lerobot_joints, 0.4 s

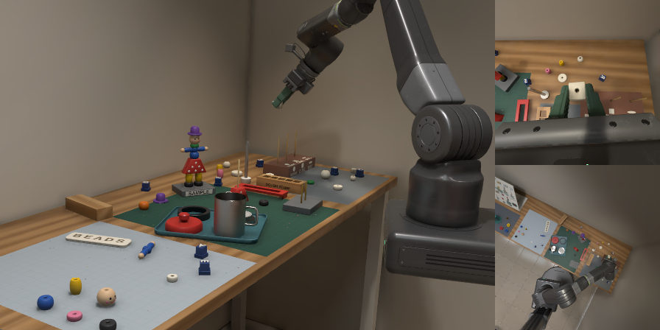R joints 54 46 61 35 47 119, 502 -544 231, 62 -13 -77, -21 -98 0, 24. Torso joints 461. Base. Camera 222 1256 458, 20 -95 -23, -98 -21 4
{"j1.pos": 54.3, "j2.pos": 46.1, "j3.pos": 61.1, "j4.pos": 35.5, "j5.pos": 47.4, "j6.pos": 119.4, "grip.pos": 22, "t1.pos": 460.8, "forward.pos": 0.0, "left.pos": 0.0, "turn_left.pos": 0.0}

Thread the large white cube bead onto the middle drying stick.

{"j1.pos": 61.2, "j2.pos": 51.2, "j3.pos": 55.8, "j4.pos": 35.2, "j5.pos": 47.7, "j6.pos": 119.0, "grip.pos": 20, "t1.pos": 460.7, "forward.pos": 0.0, "left.pos": -0.1, "turn_left.pos": 0.0}
